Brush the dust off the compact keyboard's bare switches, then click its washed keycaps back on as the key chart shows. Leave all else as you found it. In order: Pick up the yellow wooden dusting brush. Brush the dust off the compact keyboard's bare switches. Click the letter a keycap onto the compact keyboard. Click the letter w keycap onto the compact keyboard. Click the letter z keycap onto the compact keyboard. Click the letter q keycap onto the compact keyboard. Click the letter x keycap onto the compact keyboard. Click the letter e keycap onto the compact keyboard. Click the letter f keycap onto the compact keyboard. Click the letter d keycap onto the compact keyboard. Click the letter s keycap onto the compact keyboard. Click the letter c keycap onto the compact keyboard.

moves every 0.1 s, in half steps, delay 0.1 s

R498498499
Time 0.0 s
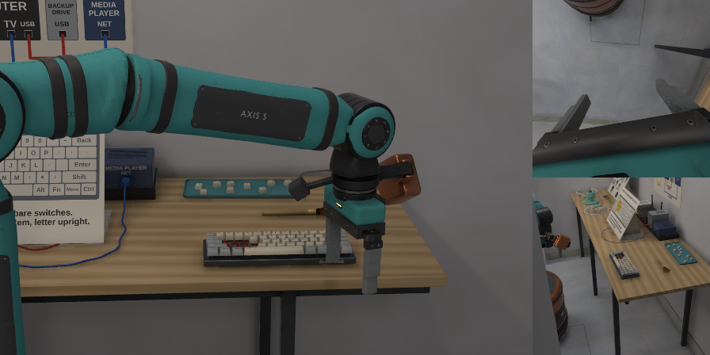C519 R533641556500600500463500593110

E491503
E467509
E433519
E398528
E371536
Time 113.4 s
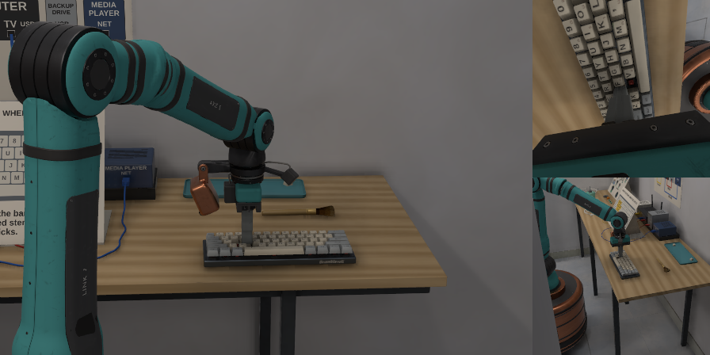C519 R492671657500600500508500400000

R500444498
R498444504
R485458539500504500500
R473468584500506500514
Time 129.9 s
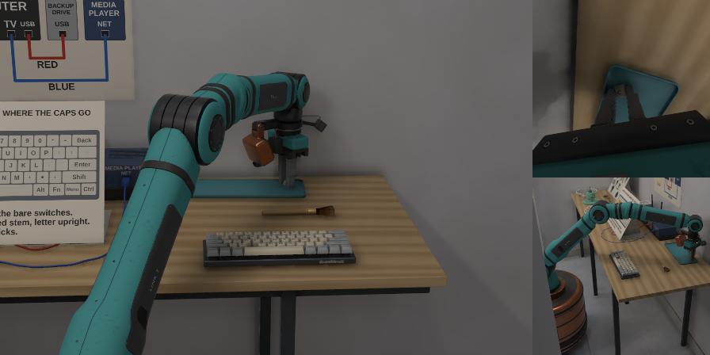C519 R514678762500600499553500416018

R499496497
R499498497500500500496
R499498497500500500509
hold
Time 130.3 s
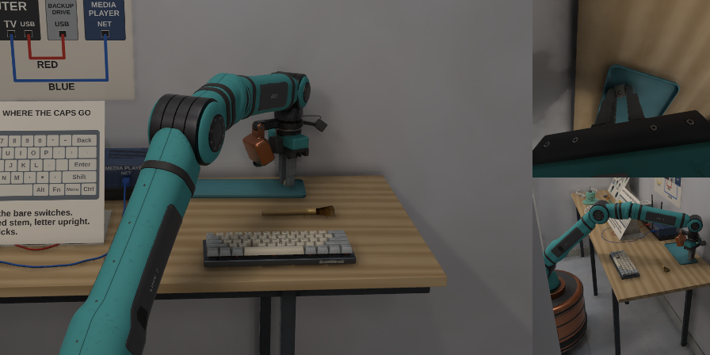C519 R514678762500600500554500416017

hold
hold
hold
hold
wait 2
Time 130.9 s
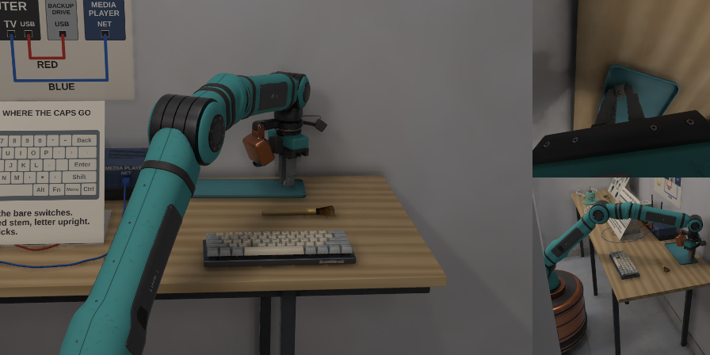C519 R514678762500600500553500416017

hold
R499498497500500500504
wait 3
R499488497
R499468497
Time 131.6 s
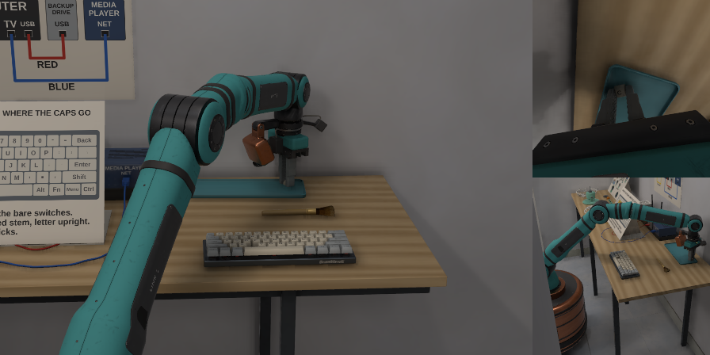C519 R514678762500600500553500415017

R499450497
R501438498
R499442487501514498500
R495456466500540500500
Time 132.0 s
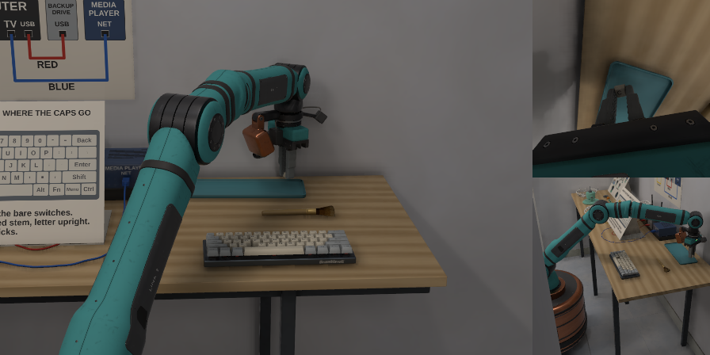C519 R514670762500600500553500415017

R489468442500568500500
R486472422500592500500
R485476410500604500500
R484476406500612500500
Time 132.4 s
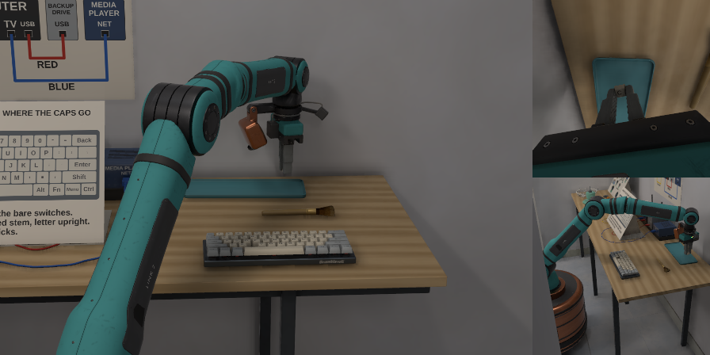C519 R512666752500600500515500401017

R484478405500614500500
R482480406500616500500
R484480407500616500500
R484480409500616500500
